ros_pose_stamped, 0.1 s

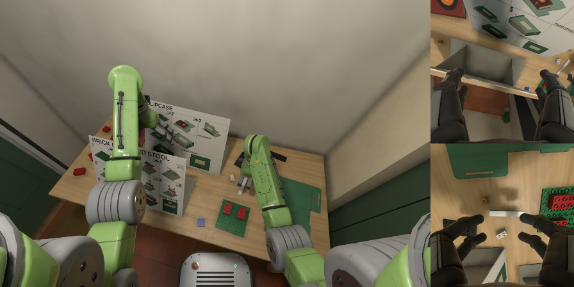R 462 -142 79, -1 0 -100, -93 37 1, 58, tips 18 -37 138, 18 37 137, -18 36 137, -18 -37 137. L 518 234 303, 0 0 -100, -1 -100 0, 126, tips 18 74 147, 18 -74 147, -18 -74 147, -18 74 147. Base. Head 0 55. Camera 104 0 863, 57 0 -82, 0 -100 0
right_pose: {position: {x: 0.4617, y: -0.1422, z: 0.0793}, orientation: {x: 0.561, y: -0.828, z: -0.003, w: 0.002}}
right_gripper: {position: 0.0576}
right_thumb: {thumb_x: 0.0184, thumb_y: -0.0371, thumb_z: 0.1376}
right_index: {index_x: 0.0184, index_y: 0.0365, index_z: 0.1373}
right_middle: {middle_x: -0.0184, middle_y: 0.0364, middle_z: 0.1372}
right_ring: {ring_x: -0.0184, ring_y: -0.0367, ring_z: 0.1372}
left_pose: {position: {x: 0.5182, y: 0.2344, z: 0.3025}, orientation: {x: 1.000, y: -0.003, z: -0.001, w: 0.001}}
left_gripper: {position: 0.1261}
left_thumb: {thumb_x: 0.0184, thumb_y: 0.0740, thumb_z: 0.1466}
left_index: {index_x: 0.0184, index_y: -0.0741, index_z: 0.1465}
left_middle: {middle_x: -0.0184, middle_y: -0.0741, middle_z: 0.1465}
left_ring: {ring_x: -0.0184, ring_y: 0.0741, ring_z: 0.1465}
base: {forward: 0.0000, left: 0.0000, turn_left: 0.000}
head: {pan: 0.000, tilt: 0.961}

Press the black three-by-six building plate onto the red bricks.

right_pose: {position: {x: 0.4757, y: -0.1451, z: 0.0789}, orientation: {x: 0.627, y: -0.779, z: -0.001, w: -0.001}}
right_gripper: {position: 0.0579}
right_thumb: {thumb_x: 0.0184, thumb_y: -0.0373, thumb_z: 0.1376}
right_index: {index_x: 0.0184, index_y: 0.0369, index_z: 0.1373}
right_middle: {middle_x: -0.0184, middle_y: 0.0367, middle_z: 0.1372}
right_ring: {ring_x: -0.0184, ring_y: -0.0370, ring_z: 0.1373}
head: {pan: 0.002, tilt: 0.960}
